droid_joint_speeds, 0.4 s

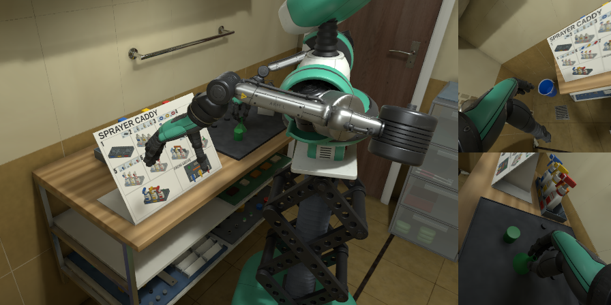R joints 100 106 -122 120 97 -36 -35, 338 -365 66, -2 1 -100, 78 63 -2, 8, tips 15 34 125, 24 58 126, 7 56 126, -10 40 66, -21 39 60. L joints 75 132 -56 132 109 -59 6, 301 438 335, -1 0 -100, -100 0 1, 96, tips 15 12 123, 21 -106 124, 4 -106 125, -12 -107 122, -28 -104 102. Torso joints 295. Base. Camera 22 1106 797, 20 -83 -52, -96 -26 4

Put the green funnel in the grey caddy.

[0.01, -0.02, 0.10, 0.04, -0.03, -0.08, 0.11, 1.00, 0.003, 0.024, -0.010, -0.004, -0.007, -0.005, -0.002, -0.007, -0.007, 0.000, 0.000, -0.005, 0.000, 0.000, -0.005, 0.00, 0.00, 0.00, 0.00, 0.00, 0.00, 0.00, 0.00, 0.000, 0.000, 0.000, 0.000, 0.000, 0.000, 0.000, 0.000, 0.000, 0.000, 0.000, 0.000, 0.000, 0.000, 0.000, 0.000, 0.000, 0.000, 0.000]
